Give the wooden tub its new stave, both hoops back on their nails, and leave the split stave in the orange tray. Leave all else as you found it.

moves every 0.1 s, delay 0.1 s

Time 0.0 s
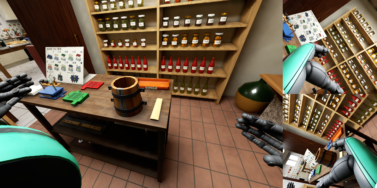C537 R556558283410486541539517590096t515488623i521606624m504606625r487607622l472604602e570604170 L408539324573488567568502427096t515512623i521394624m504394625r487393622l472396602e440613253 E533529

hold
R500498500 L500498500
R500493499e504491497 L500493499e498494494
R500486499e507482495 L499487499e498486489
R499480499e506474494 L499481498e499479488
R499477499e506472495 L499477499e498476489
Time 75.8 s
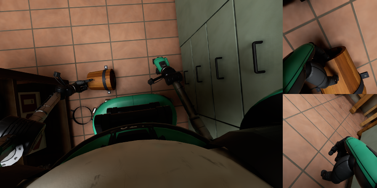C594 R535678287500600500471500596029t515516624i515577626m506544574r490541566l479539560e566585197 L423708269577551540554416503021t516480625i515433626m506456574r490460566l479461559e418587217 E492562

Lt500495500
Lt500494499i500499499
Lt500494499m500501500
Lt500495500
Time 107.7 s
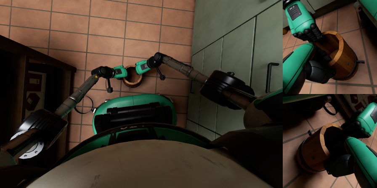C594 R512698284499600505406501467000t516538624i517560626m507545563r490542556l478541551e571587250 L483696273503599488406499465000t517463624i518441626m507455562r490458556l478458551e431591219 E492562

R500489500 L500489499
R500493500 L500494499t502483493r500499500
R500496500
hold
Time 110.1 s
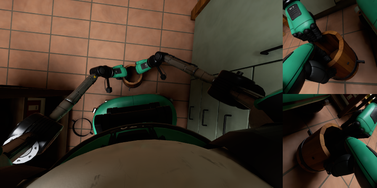C594 R512693284499600505406501467000t517538624i518560626m507545563r489543556l478542551e576586251 L483692273503599488406499465000t518463624i519441626m507455562r490457556l478458551e428591217 E492562

Lt502483494 B543492501
B541493500
B539493501
B536494500
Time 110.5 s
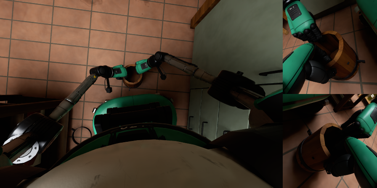C594 R512693284499600505406501467000t517538624i518560626m507545563r489543556l478542551e576586251 L483692273503599488406499465000t518463624i519441626m507455562r490457556l478458551e428591217 E492562

B533494501
B530495500
B526495500
B522496500
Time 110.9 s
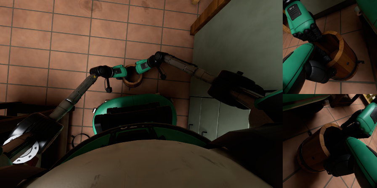C594 R512693284499600505406501467000t517538624i518560626m507545563r489543556l478542551e576586251 L483692273503599488406499465000t518463624i519441626m507455562r490457556l478458551e428591217 E492562

B518497501
B514498500
B509498500
hold
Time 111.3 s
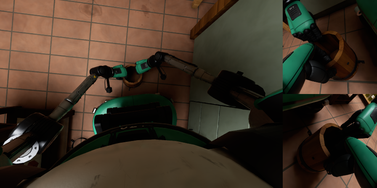C594 R512693284499600505406501467000t517538624i518560626m507545563r489543556l478542551e576586251 L483692273503599488406499465000t518463624i519441626m507455562r490457556l478458551e428591217 E492562

B503500501
B506501501
B512501503
B517501504
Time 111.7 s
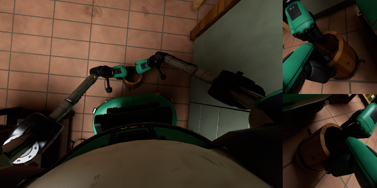C594 R512693285499600505406501467000t517538624i518560626m507545563r489543556l478542551e576586251 L483692274503599488406499465000t518463624i519441626m507455562r490457556l478458551e428591217 E492562

B522501506
Lt503482493 B527502506
B531502508
B535502508
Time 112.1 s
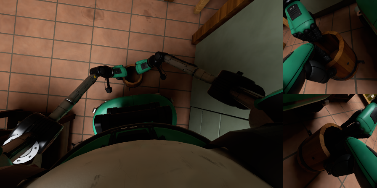C594 R512693285499600505406501467000t517538624i518560626m507545563r489543556l478542551e576586251 L483692273503599488406499465000t518463624i519441626m507455562r490457556l478458551e428591217 E492562

B538502510
B541503510
B543503511
B544503510
